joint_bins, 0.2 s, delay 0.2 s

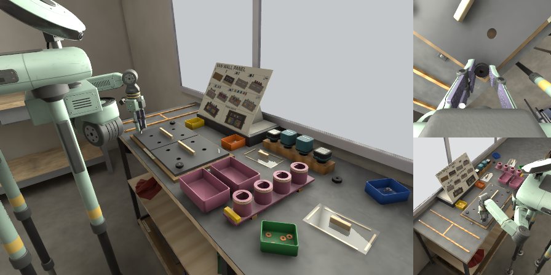R joints -119 102 68 138 65 95 -152, 426 212 69, 0 0 -100, -78 -63 0, 28. Torso joints 581. Base. Camera 94 -961 514, 48 77 -42, 83 -55 -7

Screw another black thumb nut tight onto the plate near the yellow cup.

128 127 131 129 131 127 128 47 128 128 128 128
